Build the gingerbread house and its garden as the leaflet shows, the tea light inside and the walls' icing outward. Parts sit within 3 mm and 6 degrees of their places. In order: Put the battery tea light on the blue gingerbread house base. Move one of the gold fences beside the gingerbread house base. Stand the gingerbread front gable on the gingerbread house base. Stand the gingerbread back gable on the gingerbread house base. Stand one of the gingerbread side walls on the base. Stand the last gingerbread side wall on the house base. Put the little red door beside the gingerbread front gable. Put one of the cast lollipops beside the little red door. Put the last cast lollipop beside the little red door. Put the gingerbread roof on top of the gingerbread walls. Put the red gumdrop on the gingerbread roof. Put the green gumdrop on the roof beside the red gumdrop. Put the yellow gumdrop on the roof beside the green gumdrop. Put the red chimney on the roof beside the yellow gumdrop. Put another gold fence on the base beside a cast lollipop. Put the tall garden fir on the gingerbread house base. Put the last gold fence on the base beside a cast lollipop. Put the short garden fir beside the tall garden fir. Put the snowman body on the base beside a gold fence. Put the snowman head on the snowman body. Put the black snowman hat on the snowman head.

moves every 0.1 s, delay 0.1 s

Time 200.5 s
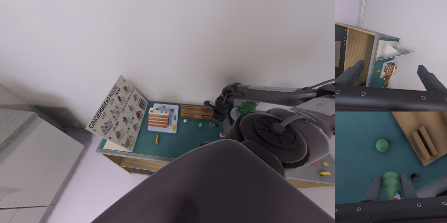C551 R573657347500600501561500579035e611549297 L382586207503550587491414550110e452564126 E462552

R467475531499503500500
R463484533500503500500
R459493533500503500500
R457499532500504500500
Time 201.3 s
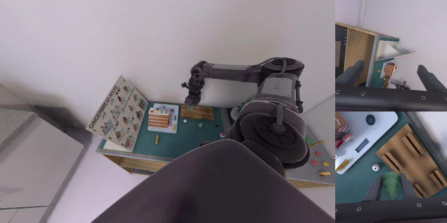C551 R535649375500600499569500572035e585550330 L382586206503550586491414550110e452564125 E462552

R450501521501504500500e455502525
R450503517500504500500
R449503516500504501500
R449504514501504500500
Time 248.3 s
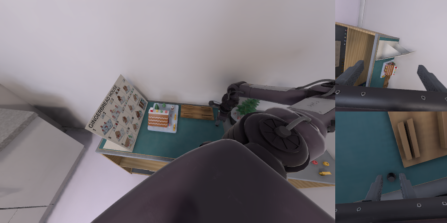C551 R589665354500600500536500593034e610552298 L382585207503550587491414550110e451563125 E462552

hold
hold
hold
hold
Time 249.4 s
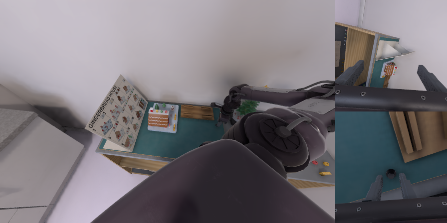C551 R590667354500600500537500593034e611552299 L382585207503550586491414550110e452563125 E462552

R500505499
R500509499e496496510
R500511499
R500509499
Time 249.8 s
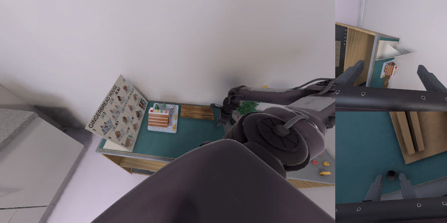C551 R590670354500600500537500593034e609551302 L382585207503550586491414550110e452563125 E462552

R500505500
hold
hold
R500499498500500500467
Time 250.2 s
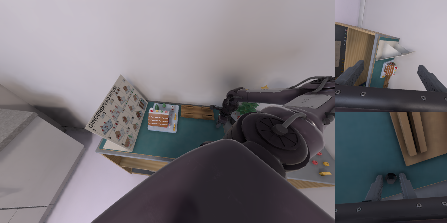C551 R590672354500600500537500593034e608551303 L382585207503550586491414550110e452563125 E462552

Re499496503
R500500499
hold
hold
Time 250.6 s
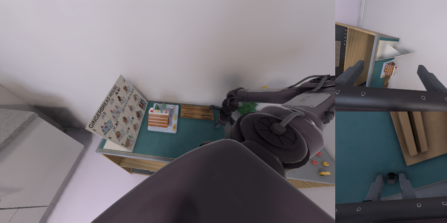C551 R590673354500600499537500593018e608551304 L382586207503550586491414550110e452563125 E462552

hold
hold
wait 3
R500491500
R498483500
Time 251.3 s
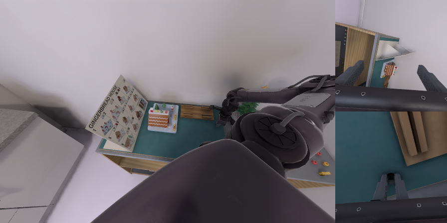C551 R590672354500600499537501593014e609551303 L382586206503550586491414550110e452563125 E462552

R491475502500498500500
R482470506500495500500
R471473511500492500500
R460480516500489500500
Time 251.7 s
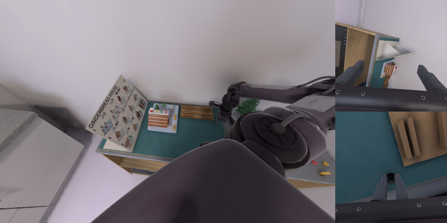C551 R584661356500600500532500595014e609550301 L382586207503550587491414550110e451563126 E462552

R454484518500487500500
R453487519500487500500
R453489519500487500500
R452491518500487500500
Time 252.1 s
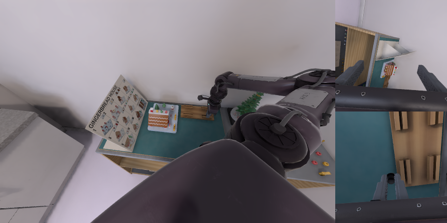C551 R565654364500600500513500599014e602550313 L382586206503550586491414550110e452563125 E462552

R452491518500487500500
R452491518500486500500
R452491519500486500500
R452492519501487500500e464498529
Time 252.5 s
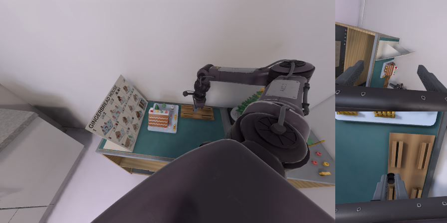C551 R543650373500600500492500600014e588551327 L382586206503550586491414550110e452563125 E462552

R452492518501487500500
R453491518500487500500
R455494517500487500500
R459499516501488500500
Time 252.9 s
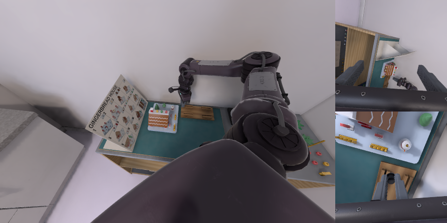C551 R524647380500600500474500597014e575550335 L382586206503550586490414550110e452563125 E462552

R471508511501492500500
R483515506500495501500
R493515503500497501500
R499512500
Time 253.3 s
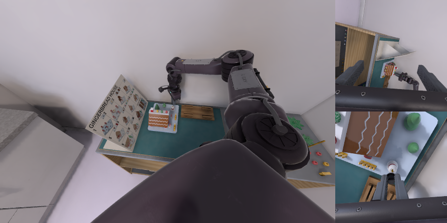C551 R510651386500600500461500592014e560552341 L382586206503550586490414550110e453563125 E462552

R501506500
hold
hold
hold
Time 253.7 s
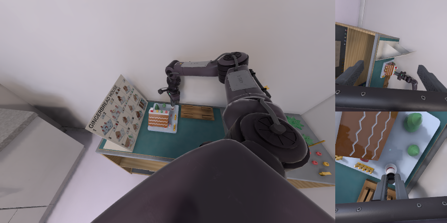C551 R510654386500600500461500592014e560553341 L382586206503550586490414550110e453563125 E462552

hold
hold
R502499499
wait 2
R501499499
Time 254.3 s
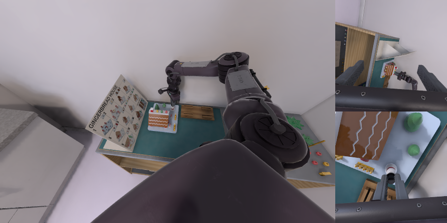C551 R510654386500600500461500592014e560553341 L382586206503550587491414550110e453563125 E462552

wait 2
R501501499
R501503499
R501505499
R500505500
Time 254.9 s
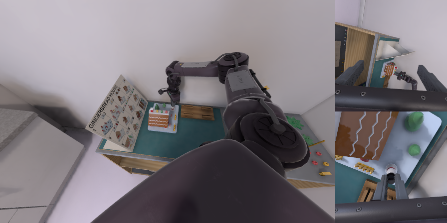C551 R510655386500600500461500592014e560554341 L382586206503550587491414550110e453563125 E462552

R500505500
R500504499
R501504499
R501504499
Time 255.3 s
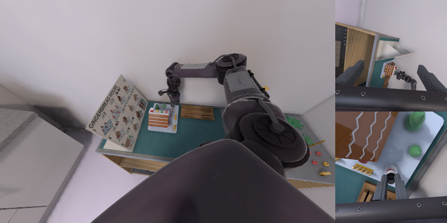C551 R510657386500600500461500592014e559555341 L382586206503550586491414550110e453563125 E462552

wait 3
R501501499
hold
R501503499
hold
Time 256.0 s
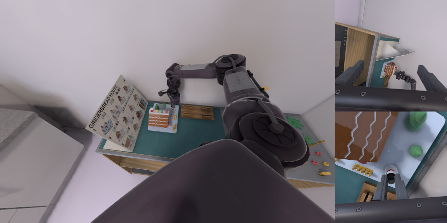C551 R510658386500600500461500592014e558555341 L382586206503550587491414550110e452563125 E462552

R501500499
hold
R501500500
hold
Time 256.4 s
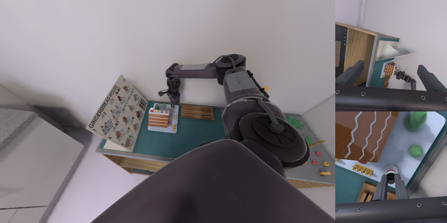C551 R510658386500600500461500592014e559555341 L382586206503550586490414550110e452563125 E462552

hold
hold
R501500499500500500510
R501500499500500500508
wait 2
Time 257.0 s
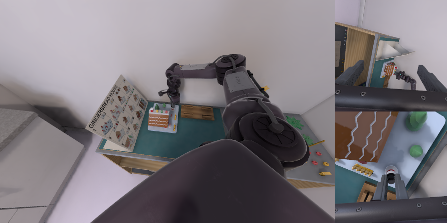C551 R510658386500600500461500592024e559555341 L382586206503550587490414550110e453563125 E462552

R500498500
R500493500
R500487499
R498479497
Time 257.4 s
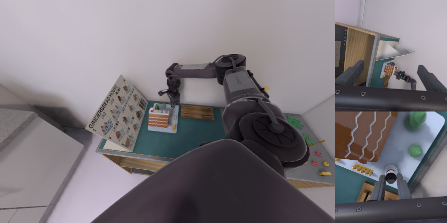C551 R510656386500600500461500592022e559554341 L382586206503550586490414550110e453563125 E462552

R493473494
R487469489
R480468484500500500540e495483501 Le499500500
R475467480500500500540e491477502
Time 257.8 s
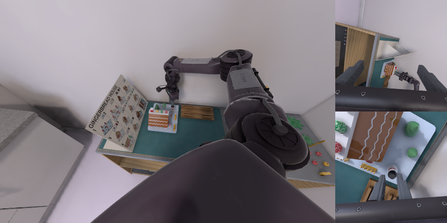C551 R505644383500600500461500592022e560548341 L382586206503550586491414550110e452563125 E462552

R472467479500500500540e486476502 Le499500500
R472468479500500500540e483473501
R473468479499500499540e483476500
R473467480499500500540e482476499
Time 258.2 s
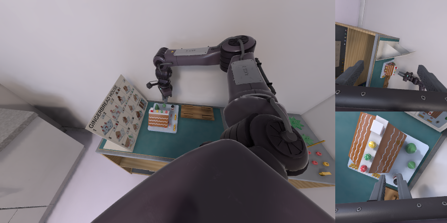C551 R493630374500600500461500592028e555537341 L382586206503550587490414550110e453563125 E462552

R478473481500500500535e484480498
R485480486500500500500e489486498
R491488492e491495500
R496494497e496498500
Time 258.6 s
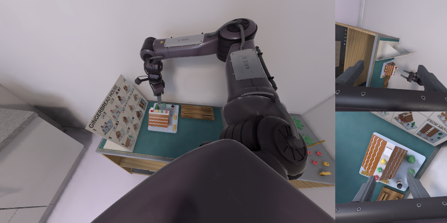C551 R485620367500600500461500592070e551530341 L382586206503550587490414550110e453563125 E462552

hold
hold
hold
hold
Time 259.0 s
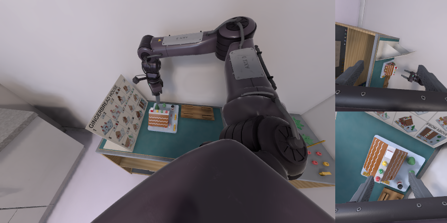C551 R483618366500600500461500592070e550530340 L382586206503550586490414550110e453563125 E462552

hold
hold
hold
hold
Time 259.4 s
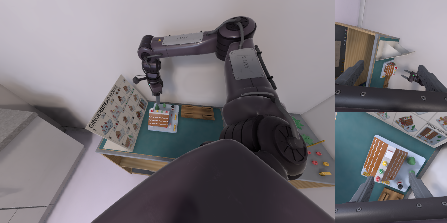C551 R483618367500600500461500592070e550530341 L382586206503550587490414550110e453563125 E462552

hold
hold
hold
hold
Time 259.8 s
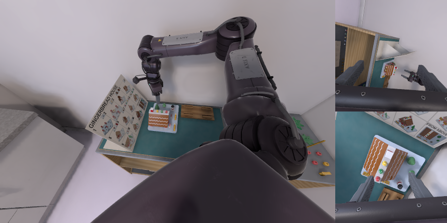C551 R483618367500600500461500592070e550530340 L382586206503550587490414550110e453563125 E462552

done
